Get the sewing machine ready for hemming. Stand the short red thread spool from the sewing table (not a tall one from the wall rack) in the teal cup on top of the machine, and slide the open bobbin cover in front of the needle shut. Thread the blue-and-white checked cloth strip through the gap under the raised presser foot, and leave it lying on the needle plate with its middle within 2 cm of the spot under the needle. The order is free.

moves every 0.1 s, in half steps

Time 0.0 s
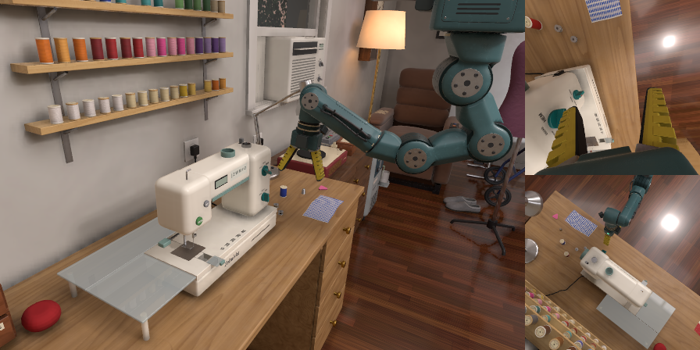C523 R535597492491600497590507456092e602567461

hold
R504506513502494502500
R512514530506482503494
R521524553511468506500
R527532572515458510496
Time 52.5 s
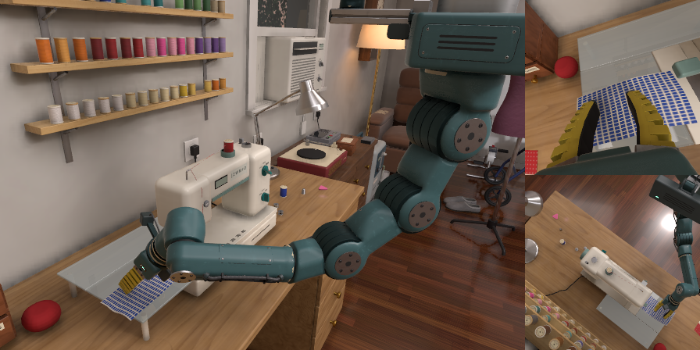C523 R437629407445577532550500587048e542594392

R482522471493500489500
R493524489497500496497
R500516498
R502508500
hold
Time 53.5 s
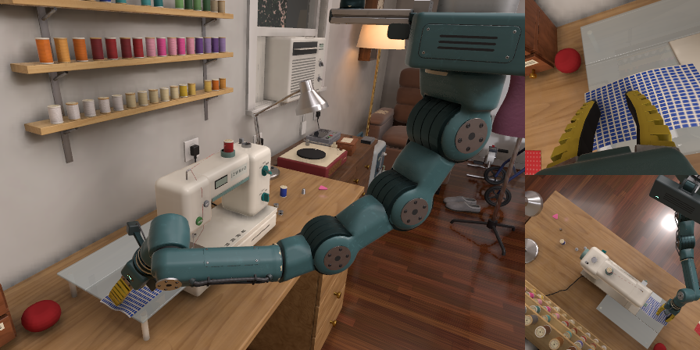C523 R433633405447579530550500587046e537591391

R491504553510500517500
R507504553513500522500
R527504556517500526500
R537502555517500526500
R548502547513500522500
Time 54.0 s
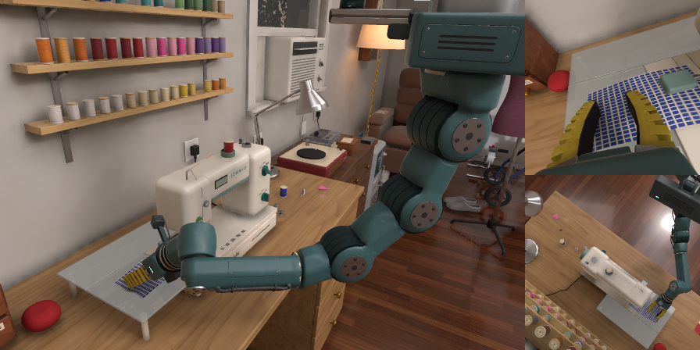C523 R437632419432562539550500587046e548599396

R552504535510500515500
R555504530509500511500
R557504530505502507500
R552504537503502504500
R543504544
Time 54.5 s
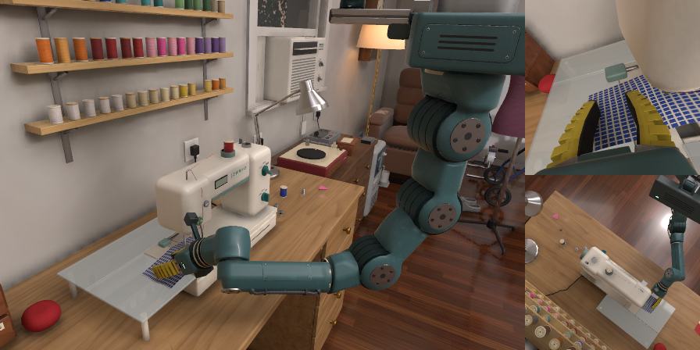C523 R450632428427555542550500587046e565607400

R534504545502500500500
R525504536
R515504522
hold
hold
hold
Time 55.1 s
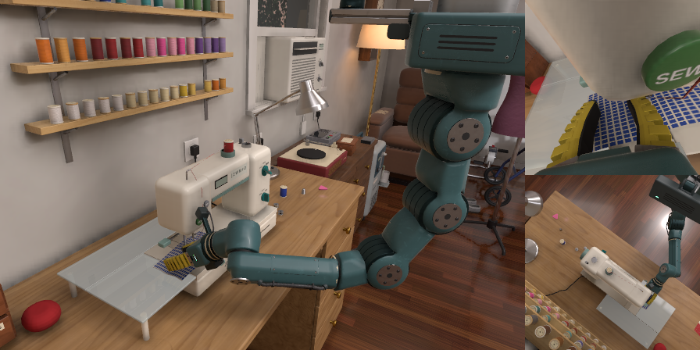C523 R454632434427554542550500587046e569608402

R514490498498500498504
R527476498497500494520
R543478508494500487500
R554492521489500480509
R546504536489500480500
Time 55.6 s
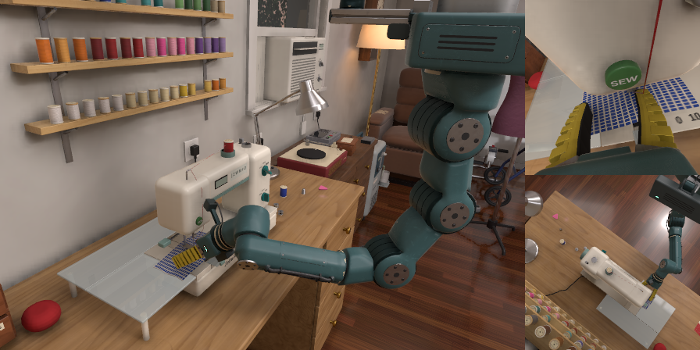C523 R463629436432563539550500587070e574607402

R526510544492500485500
R510516534495500489500
R504522515497502494481
R504516503
R502504502500500500464
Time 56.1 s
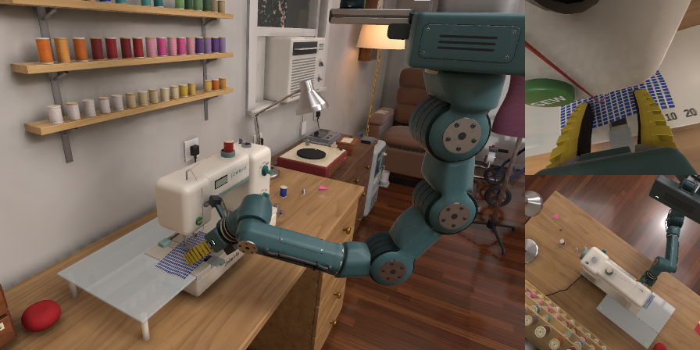C523 R466632442438570536550500587061e573607403

R504504503
R504506503
hold
R502504502500500500512
hold
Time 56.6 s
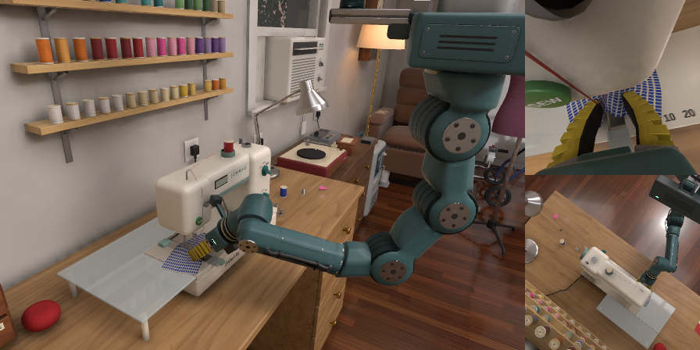C523 R466632443437569536550500587038e573607403

hold
hold
R502506500500500500497
hold
hold
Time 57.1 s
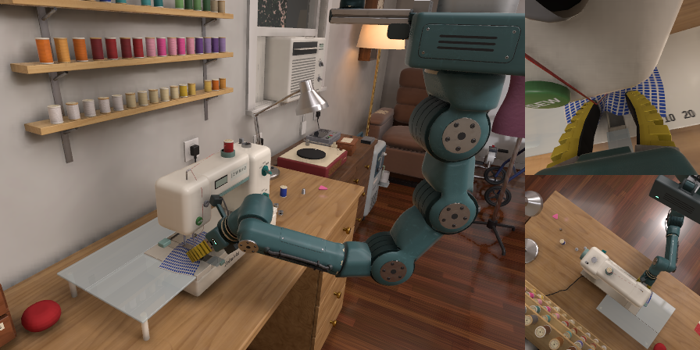C523 R466632443437569536549500587045e573607403

hold
R502506500500502498512
hold
hold
R502504498
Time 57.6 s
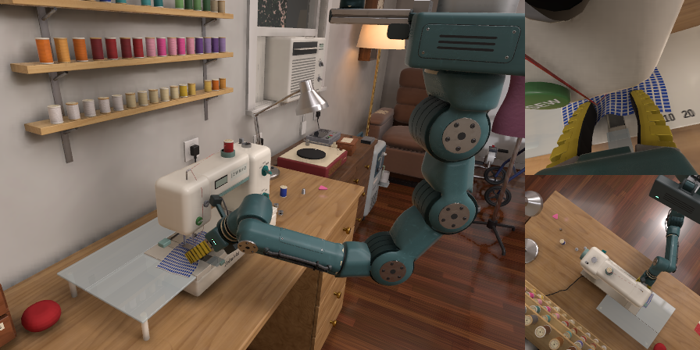C523 R466632443438569536550500586058e573607403

R502504498500500500497
hold
hold
hold
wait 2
R506486499500500500504
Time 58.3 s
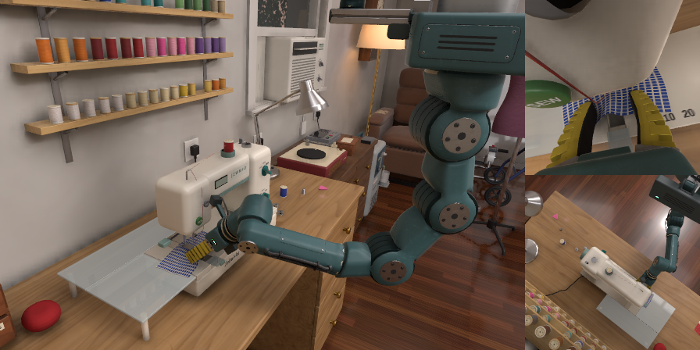C523 R466632443438569536550500586056e573607403

R513468494498500498490
R533464480495500493488
R555476467492500487460
R576496458489500480464
R581512454487500476460
